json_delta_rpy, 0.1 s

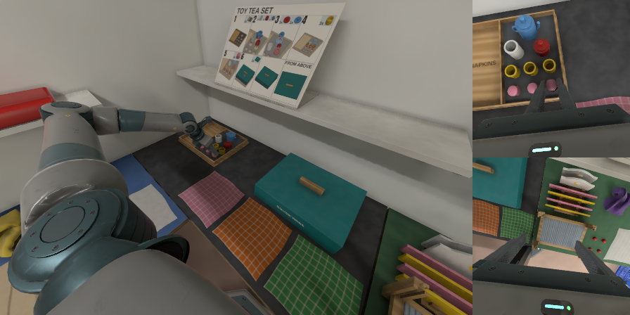R 410 -323 1147, 0 0 -100, 0 -100 0, 128. L 568 559 818, 45 -4 -89, -8 -100 0, 28. Base. Head 38 42. Camera 119 52 1380, 58 46 -67, 62 -79 0

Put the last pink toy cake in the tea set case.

{"left": {"position": {"x": 0.6, "y": -0.7, "z": -1.0}, "rotation": {"roll": 0.0, "pitch": 0.1, "yaw": -0.5}, "grip": 0.19}}
